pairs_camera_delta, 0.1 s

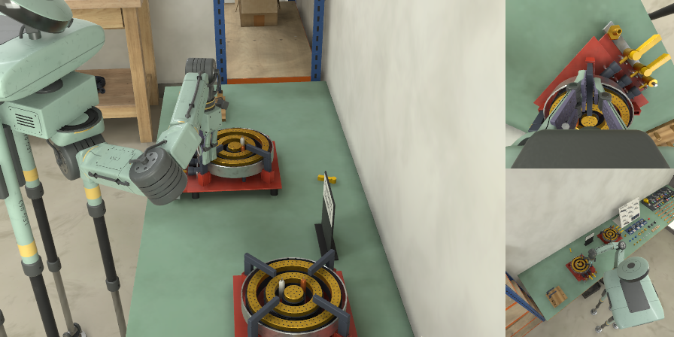R -126 -37 1649, 1 83 55, -75 -36 56, 10. Base. Camera 1005, -1 -83 -56

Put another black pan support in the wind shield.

position x=+0 y=-1 z=+0 grip=+12 | base forward=+0 left=+0 turn_left=+0.0
